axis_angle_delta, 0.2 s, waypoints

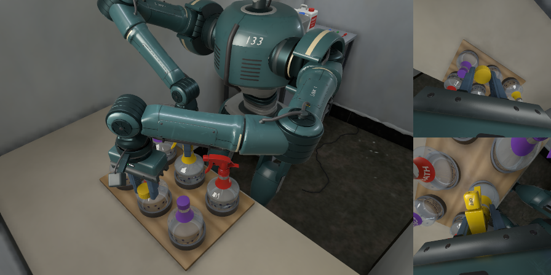R 321 -10 151, 1 -1 -100, -72 -70 0, 33. L 548 106 251, 0 0 -100, 35 -94 0, 32. Base. Camera 730 485 748, -53 -54 -65, -70 71 -1

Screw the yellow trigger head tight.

right position: 0.0 0.0 5.4; rotation: -0.79 0.59 0.16 0.2; gripper: 9.2
left position: -1.4 -4.4 -0.2; gripper: 0.0
base: 0.0 0.0 0.0
